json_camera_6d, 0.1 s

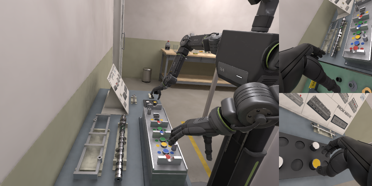R 129 40 1289, -8 92 39, -87 -26 42, 33, tips 12 17 104, 20 62 105, 5 62 105, -8 34 56, -18 33 50. L 142 151 444, -8 92 39, 79 30 -54, 81, tips 13 10 103, 18 -89 104, 3 -90 105, -11 -90 102, -24 -88 86. Base. Camera 1454, 8 -91 -40
{"right": {"position": [0.129, 0.040, 1.289], "rotation": [-0.487, 0.302, -0.819, -0.869, -0.257, 0.422], "gripper": 0.033, "thumb": [0.012, 0.017, 0.104], "index": [0.020, 0.062, 0.105], "middle": [0.005, 0.062, 0.105], "ring": [-0.008, 0.034, 0.056], "little": [-0.018, 0.033, 0.050]}, "left": {"position": [0.142, 0.151, 0.444], "rotation": [0.611, -0.264, 0.746, 0.787, 0.303, -0.537], "gripper": 0.081, "thumb": [0.013, 0.010, 0.103], "index": [0.018, -0.089, 0.104], "middle": [0.003, -0.090, 0.105], "ring": [-0.011, -0.090, 0.102], "little": [-0.024, -0.088, 0.086]}, "base": [0.000, 0.000, 0.000]}

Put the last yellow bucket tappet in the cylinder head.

{"right": {"position": [0.128, 0.045, 1.291], "rotation": [-0.487, 0.302, -0.819, -0.869, -0.257, 0.422], "gripper": 0.033, "thumb": [0.012, 0.016, 0.104], "index": [0.020, 0.061, 0.105], "middle": [0.005, 0.062, 0.105], "ring": [-0.008, 0.034, 0.055], "little": [-0.018, 0.033, 0.050]}, "left": {"position": [0.143, 0.151, 0.444], "rotation": [0.611, -0.264, 0.746, 0.787, 0.303, -0.537], "gripper": 0.081, "thumb": [0.013, 0.010, 0.103], "index": [0.018, -0.089, 0.104], "middle": [0.003, -0.090, 0.105], "ring": [-0.011, -0.090, 0.102], "little": [-0.024, -0.088, 0.086]}, "base": [0.000, 0.000, 0.000]}
